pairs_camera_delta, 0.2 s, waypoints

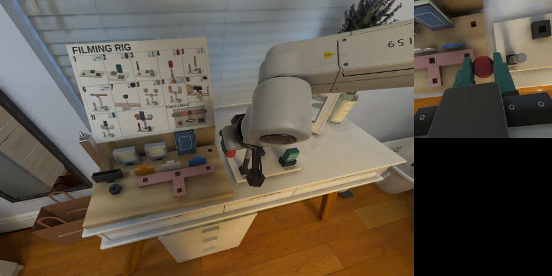R 67 17 435, -15 22 97, 97 -18 19, 31. Base. Head 4 44. Camera 1253, 0 -72 -70

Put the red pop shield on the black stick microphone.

position x=+42 y=-16 z=+4 rotation rx=+0.0 ry=+2.1 rz=+2.1 grip=-12 | base forward=+0 left=+0 turn_left=+0.0 | head pan=+0.1 tilt=+0.0
